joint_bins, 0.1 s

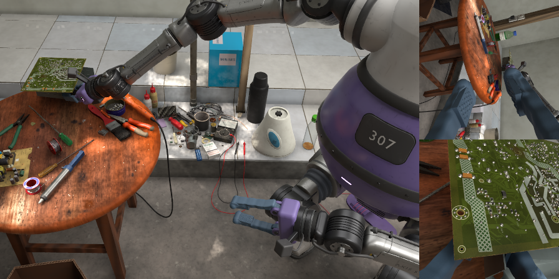R joints 30 66 -58 49 5 -39 -79, 442 -854 55, 33 -82 -46, -90 -42 11, 1. L joints 32 17 -66 98 43 -17 83, 449 -137 154, 38 -91 -20, 8 -18 98, 32. Torso joints 10. Camera 867 162 835, -53 -50 -69, -71 71 3

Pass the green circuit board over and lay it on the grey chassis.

131 123 128 117 128 132 126 0 128 128 128 128 128 128 128 83 128
